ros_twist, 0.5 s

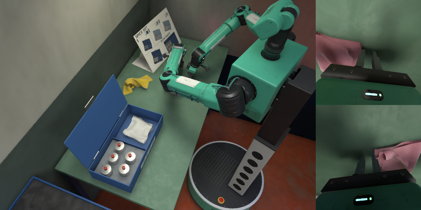R 521 -129 876, 14 12 -98, -33 94 7, 20. L 618 -98 874, -3 6 -100, 34 -94 -7, 20. Base. Camera -140 946 2135, 42 -46 -78, -75 -66 -1

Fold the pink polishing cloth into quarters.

right_twist: {linear: {x: 0.005, y: -0.013, z: 0.081}, angular: {x: -0.11, y: -0.04, z: 0.01}}
right_gripper: {position: 0.020}
left_twist: {linear: {x: 0.004, y: -0.012, z: 0.084}, angular: {x: -0.10, y: -0.04, z: 0.00}}
left_gripper: {position: 0.020}
cmd_vel: {linear: {x: 0.000, y: 0.000}, angular: {z: 0.000}}
